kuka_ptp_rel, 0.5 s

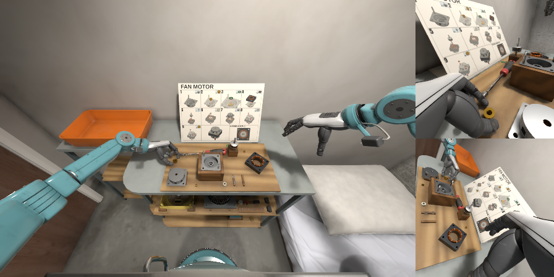R joints 44 73 -29 114 86 -67 -8, 457 -323 218, 0 0 -100, 76 65 0, 96, tips 15 -12 123, 21 106 124, 4 106 125. L joints 48 37 -53 67 106 -54 -21, 516 158 27, -36 -54 -77, -84 55 0, 17, tips 15 -24 125, 15 -70 126, 7 -44 74. Torso joints 320. Base. Head 0 47. Camera 143 0 575, 68 0 -73, 0 -100 0

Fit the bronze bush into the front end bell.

L: PTP_REL {A1 6.42, A2 5.21, A3 -13.19, A4 20.45, A5 -32.32, A6 7.46, A7 18.18}
